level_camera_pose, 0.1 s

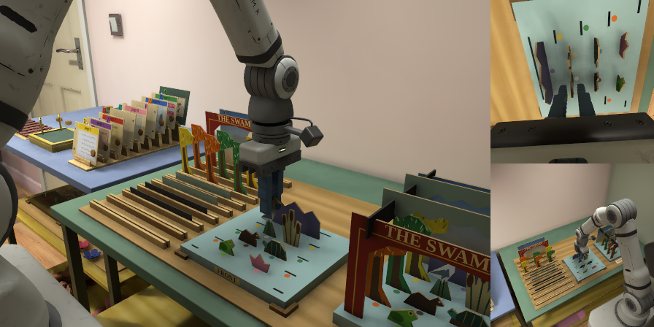R 41 322 676, 0 100 0, -68 0 -73, 16. Base. Camera 411, 0 34 94, 100 1 0
R510581419500600500432500427016 B500500500

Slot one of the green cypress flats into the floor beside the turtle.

R510571420
